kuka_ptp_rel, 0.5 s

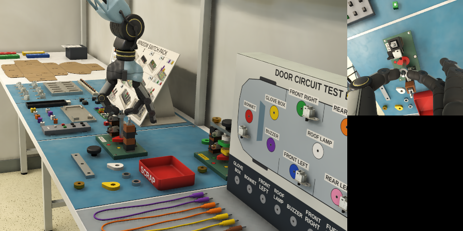R joints -15 27 -8 109 7 46 31, 660 95 114, -3 2 -100, 88 -47 -3, 14, tips 0 -23 159, 30 96 176, 0 14 161, -30 96 175. Torso joints 449. Base. Camera -37 -1268 564, 52 80 -28, 84 -54 4

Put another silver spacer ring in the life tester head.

PTP_REL {A1 0.49, A2 3.61, A3 0.61, A4 1.01, A5 0.80, A6 -4.59, A7 -0.71}
GRIP(0.0)
